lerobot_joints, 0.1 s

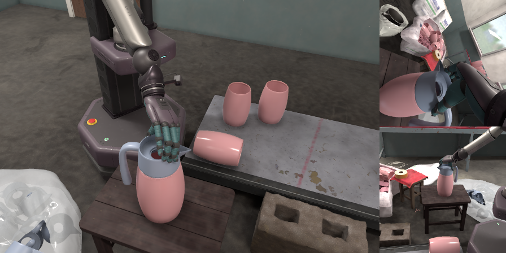R joints 51 37 37 106 -131 18 85, 598 -223 642, 19 -40 -90, 98 5 19, 96, tips 10 -14 122, 20 103 125, 3 99 126, -12 95 121, -28 96 106. Torso joints 354. Camera 1064 -520 1199, -58 49 -66, 62 78 3
{"j1.pos": 51.3, "j2.pos": 36.9, "j3.pos": 37.0, "j4.pos": 106.0, "j5.pos": -130.9, "j6.pos": 17.8, "j7.pos": 85.1, "grip.pos": 100, "thumb_x.pos": 10.0, "thumb_y.pos": -14.5, "thumb_z.pos": 121.6, "index_x.pos": 20.2, "index_y.pos": 102.6, "index_z.pos": 125.2, "middle_x.pos": 3.4, "middle_y.pos": 98.8, "middle_z.pos": 126.4, "ring_x.pos": -12.5, "ring_y.pos": 95.5, "ring_z.pos": 121.5, "little_x.pos": -27.9, "little_y.pos": 96.4, "little_z.pos": 106.4, "t1.pos": 354.4}

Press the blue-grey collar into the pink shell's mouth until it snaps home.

{"j1.pos": 55.3, "j2.pos": 41.5, "j3.pos": 41.6, "j4.pos": 107.0, "j5.pos": -138.8, "j6.pos": 22.1, "j7.pos": 89.2, "grip.pos": 89, "thumb_x.pos": 16.3, "thumb_y.pos": 38.3, "thumb_z.pos": 124.8, "index_x.pos": 20.3, "index_y.pos": 78.5, "index_z.pos": 129.2, "middle_x.pos": 4.5, "middle_y.pos": 83.5, "middle_z.pos": 125.4, "ring_x.pos": -12.2, "ring_y.pos": 95.7, "ring_z.pos": 121.6, "little_x.pos": -27.9, "little_y.pos": 96.7, "little_z.pos": 106.8, "t1.pos": 353.3}
